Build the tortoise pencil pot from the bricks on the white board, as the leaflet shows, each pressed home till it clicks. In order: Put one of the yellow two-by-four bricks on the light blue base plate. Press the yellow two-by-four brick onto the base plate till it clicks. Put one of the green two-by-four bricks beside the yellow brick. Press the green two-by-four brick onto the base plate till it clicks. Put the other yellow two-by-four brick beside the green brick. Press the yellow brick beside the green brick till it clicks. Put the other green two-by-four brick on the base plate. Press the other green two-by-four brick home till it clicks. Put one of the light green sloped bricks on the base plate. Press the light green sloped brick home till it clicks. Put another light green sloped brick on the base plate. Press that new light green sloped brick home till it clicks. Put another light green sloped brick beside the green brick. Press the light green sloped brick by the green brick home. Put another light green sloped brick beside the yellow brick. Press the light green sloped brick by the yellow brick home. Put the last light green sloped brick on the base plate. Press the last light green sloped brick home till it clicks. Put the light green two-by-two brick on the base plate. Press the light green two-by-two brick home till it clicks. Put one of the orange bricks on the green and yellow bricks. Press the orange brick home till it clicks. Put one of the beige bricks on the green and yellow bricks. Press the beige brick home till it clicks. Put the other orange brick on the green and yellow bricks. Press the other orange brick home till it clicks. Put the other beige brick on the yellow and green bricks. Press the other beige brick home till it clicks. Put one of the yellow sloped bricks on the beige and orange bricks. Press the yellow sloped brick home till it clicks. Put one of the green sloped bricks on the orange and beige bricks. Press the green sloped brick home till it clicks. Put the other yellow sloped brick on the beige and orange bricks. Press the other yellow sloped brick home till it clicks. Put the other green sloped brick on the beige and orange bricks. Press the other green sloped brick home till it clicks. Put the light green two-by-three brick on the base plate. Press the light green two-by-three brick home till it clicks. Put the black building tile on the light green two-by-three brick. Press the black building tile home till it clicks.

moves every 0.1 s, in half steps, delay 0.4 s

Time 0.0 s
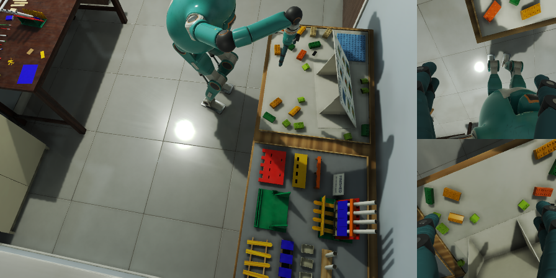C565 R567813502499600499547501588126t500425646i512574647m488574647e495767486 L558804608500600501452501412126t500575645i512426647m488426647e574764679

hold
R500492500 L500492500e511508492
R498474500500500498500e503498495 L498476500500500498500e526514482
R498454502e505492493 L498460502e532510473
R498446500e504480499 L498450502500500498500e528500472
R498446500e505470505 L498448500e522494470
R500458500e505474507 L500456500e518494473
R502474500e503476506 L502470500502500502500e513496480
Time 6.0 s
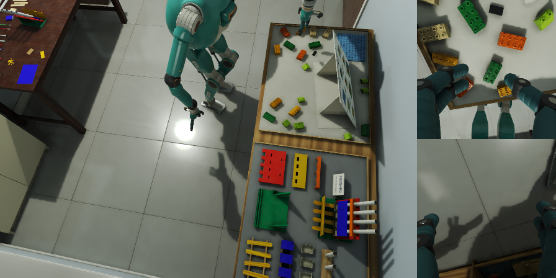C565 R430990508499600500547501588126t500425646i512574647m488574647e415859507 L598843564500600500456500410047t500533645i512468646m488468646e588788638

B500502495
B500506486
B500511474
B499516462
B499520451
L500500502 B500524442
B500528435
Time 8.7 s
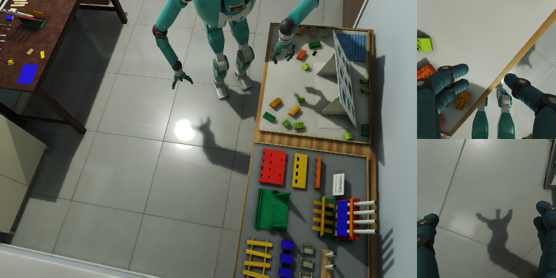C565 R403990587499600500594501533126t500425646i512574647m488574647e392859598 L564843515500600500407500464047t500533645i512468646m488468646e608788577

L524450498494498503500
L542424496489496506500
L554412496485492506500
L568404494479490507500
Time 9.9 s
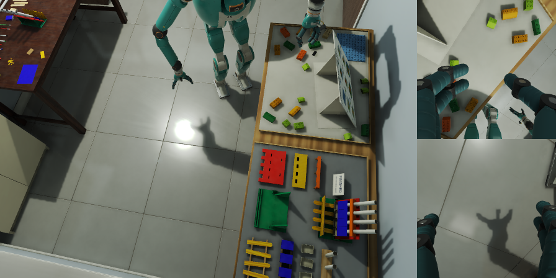C565 R403990588499600500594501533126t500425646i512574647m488574647e392859598 L593808511492595471413479455047t500533645i512468646m488468646e622776593

L611466488470488500500
L615474487470486500500
L617484487471486498500
L617496487475488498500
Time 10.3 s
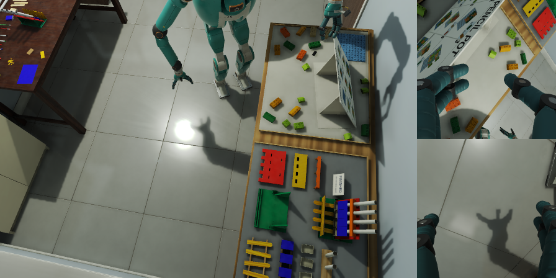C565 R403990588499600500594501533126t500425646i512574647m488574647e392859598 L615796508493586450419466453047t500533645i512468646m488468646e628775605

L613510487477490497500
L601526487479492497500e507518509
L585536489483494496500
L560536493490494498500
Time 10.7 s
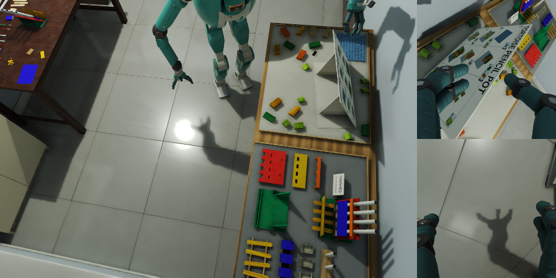C565 R403990588499600500594501533126t500425646i512574647m488574647e392859598 L640791505498574432423456454047t500533645i512468646m488468646e632777612

L532530495494496499500
L514518496
hold
L498502500
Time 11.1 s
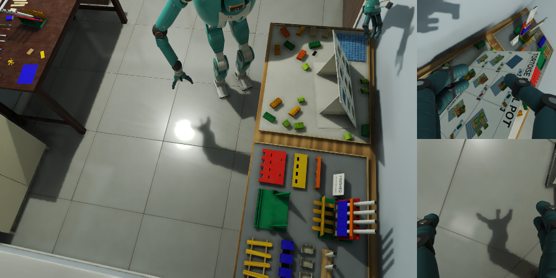C565 R403990587499600500594501533126t500425646i512574647m488574647e391859598 L661796503503564423425451456047t500533645i512468646m488468646e633781614

hold
hold
L484512513502502500500
L466526529506506501500t500493499i500505499m500505499
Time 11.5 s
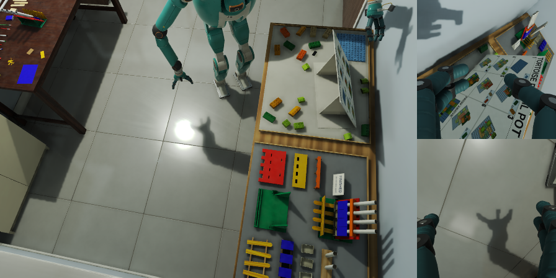C565 R403990587499600500594501533126t500425646i512574647m488574647e391859598 L664799502504563422425450456047t500533645i512468646m488468646e634783614

L453538553510510502500t500498500i500502500m500502500
L448546574514514502500t500490498i500508499m500508499
L450548588516516502500t500501501i500500501m500500501
L458548595518516501500
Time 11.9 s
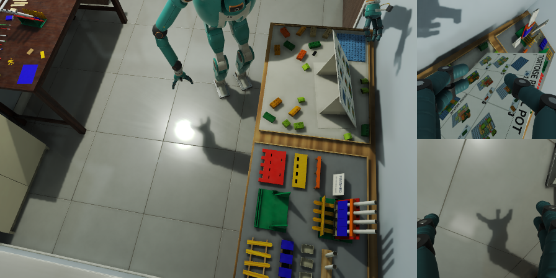C565 R403990587499600500594501533126t500425646i512574647m488574647e391859598 L661802504503564423424451456047t500533645i512468646m488468646e634784616

L462546601520518501500
L467544602522520499500
L467546602522522499500t500501500
L462548599524522498500
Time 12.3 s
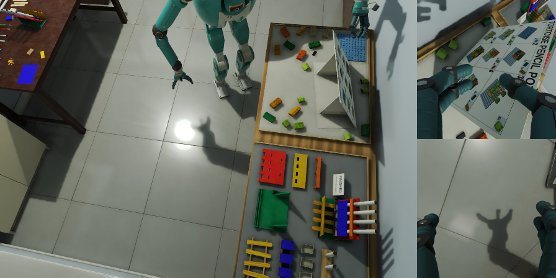C565 R403990587499600500594501533126t500425646i512574647m488574647e391859598 L651811520496571430421455459037t500527645i512473646m488473646e638782631

L453550594526522496500
L444552583527524494500
L427554565527526492500
L414556545527526492500
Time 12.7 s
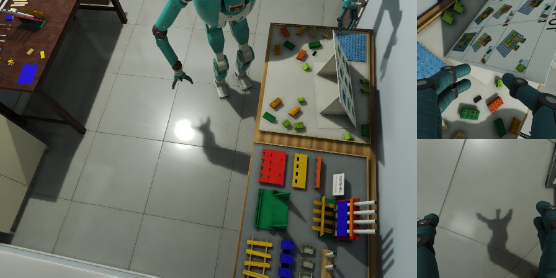C565 R403990587499600500594501533126t500425646i512574647m488574647e391859598 L643821542487581443415461464042t500530646i512471647m488471647e636776648

L402554521527526490500
L395552501525524488500
L393550488521522489500e521556420
L392548482519520489500
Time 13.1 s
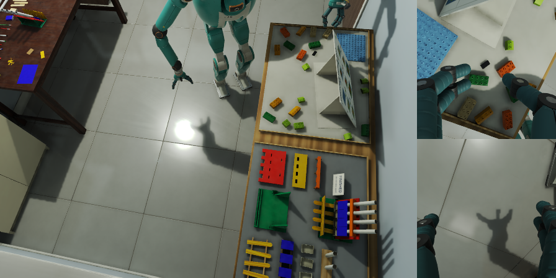C565 R403990588499600500594501533126t500425646i512574647m488574647e391859598 L629833559483591462408472474042t500530646i512471647m488471647e634770656

L392546478518520487500
L392550480516518487500
L392550484514516488500
L394550492512516488500
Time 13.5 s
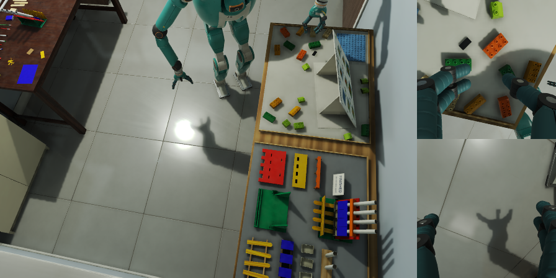C565 R403990587499600500594501533126t500425646i512574647m488574647e391859598 L607844560486597481402484487042t500530646i512471647m488471647e637779645

L405550502511514490500
L419548510509512493500
L441538513507508495500
L462526514503506495500
